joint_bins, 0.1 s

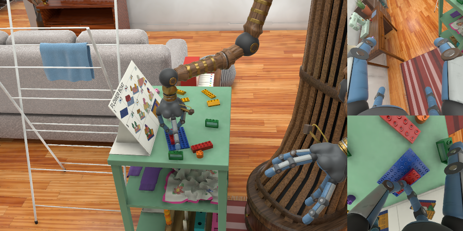R joints -3 16 0 74 0 -90 19, 646 -219 810, 1 0 -100, 96 -28 1, 0, tips 0 -8 179, 139 0 163, 0 7 178, -140 0 163. L joints 20 3 28 109 43 -90 36, 588 492 1041, 71 -27 -65, -29 -95 8, 195, tips 0 110 179, 110 0 179, 0 -110 179, -110 0 179. Torso joints 567. Base. Camera 1195 1073 1869, -33 -75 -57, -90 44 -7

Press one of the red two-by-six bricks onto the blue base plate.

128 128 128 126 128 130 128 0 128 128 128 128 128 128 128 128 128 129 128 129 128 128 128 128 128 128 128 255 128 128 128 128 128 128 128 128 128 128 128 128 128 128 128 128
